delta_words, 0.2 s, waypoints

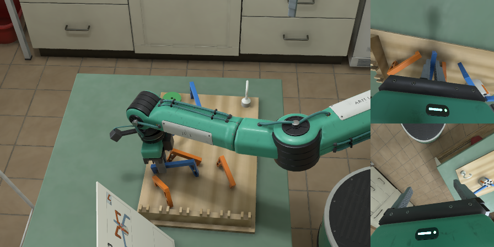R 293 914 1341, 0 100 0, -42 0 -91, 110. L -94 1151 945, 14 99 -2, 11 1 99, 11. Camera 2032, -2 72 69, 100 3 0

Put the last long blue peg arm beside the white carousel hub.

R right 0 L up 60 ccw 1 close 11
